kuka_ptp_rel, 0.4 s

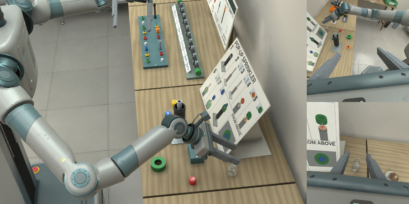R joints 54 49 -49 89 -145 58 40, 840 -419 116, 79 -5 -61, -6 -100 0, 57. L joints 67 38 -33 108 -66 88 -5, 537 93 351, -11 -81 -58, -95 -9 31, 128. Torso joints 715. Camera 522 -1356 1258, 4 74 -67, 99 -10 -5

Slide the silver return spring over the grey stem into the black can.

R: PTP_REL {A1 -0.35, A2 -0.02, A3 -0.02, A4 -0.21, A5 -0.16, A6 -0.43, A7 0.05}
R: GRIP(46.6)
